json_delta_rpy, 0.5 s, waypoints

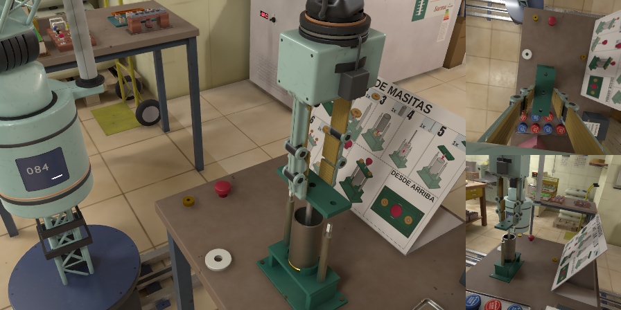R 861 367 270, 0 0 -100, 0 100 0, 49. Camera 1270 -22 703, -71 41 -58, 51 86 -1

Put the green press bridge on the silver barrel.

{"arm": {"position": {"x": -0.3, "y": 0.3, "z": -24.6}, "grip": 0.25}}
